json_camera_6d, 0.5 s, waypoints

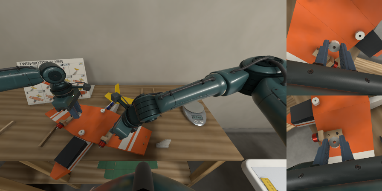R -116 131 403, -60 46 65, 35 -58 73, 23. L -312 86 468, 0 78 62, 11 62 -78, 24. Base. Head 0 38. Camera 496, 0 -79 -62
{"right": {"position": [-0.116, 0.131, 0.403], "rotation": [-0.719, -0.668, -0.192, 0.347, -0.585, 0.733], "gripper": 0.023}, "left": {"position": [-0.312, 0.086, 0.468], "rotation": [0.994, -0.068, 0.082, 0.107, 0.617, -0.780], "gripper": 0.024}, "base": [0.000, 0.000, 0.000], "head": [0.000, 0.663]}

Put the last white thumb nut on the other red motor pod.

{"right": {"position": [-0.153, 0.163, 0.399], "rotation": [-0.707, -0.614, -0.351, 0.153, -0.617, 0.772], "gripper": 0.018}, "left": {"position": [-0.391, 0.088, 0.477], "rotation": [0.839, -0.334, 0.429, 0.544, 0.524, -0.656], "gripper": 0.018}, "base": [0.000, 0.000, -0.001], "head": [-0.003, 0.661]}
